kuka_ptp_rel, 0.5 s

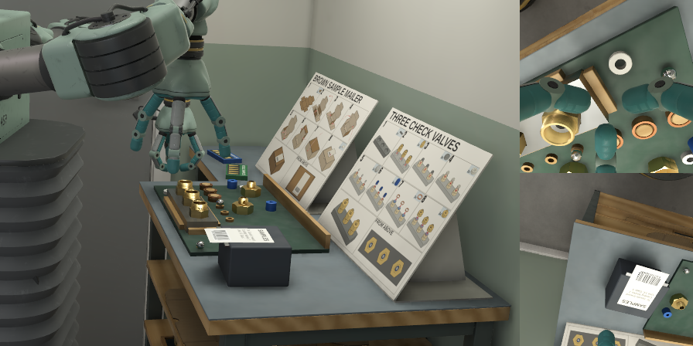R joints 104 35 -80 117 -115 125 131, 403 -134 257, 0 0 -100, 0 100 0, 142, tips 0 -82 147, 71 41 147, -71 41 147. L joints 60 86 -67 117 -127 103 108, 349 462 71, 0 0 -100, -31 95 0, 27, tips 0 22 132, 19 -11 132, -19 -11 132. Torso joints 329. Base. Camera 502 -1452 572, 2 97 -25, 100 0 7

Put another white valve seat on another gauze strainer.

L: PTP_REL {A1 -1.93, A2 0.35, A3 -0.66, A4 -0.56, A5 0.33, A6 -3.18, A7 3.77}
L: GRIP(27.3)
